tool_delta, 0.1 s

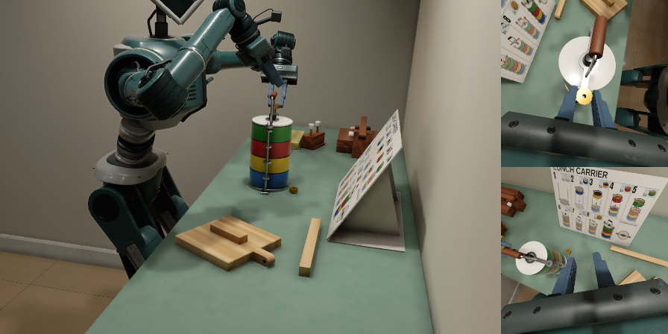R 72 233 1353, 57 80 19, 31 0 -95, 29. L 92 351 1639, -10 82 -57, -99 0 17, 25. Base. Camera 590, 1 32 95, 100 -4 0

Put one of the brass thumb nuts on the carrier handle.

L497500505500500500476 B500500500
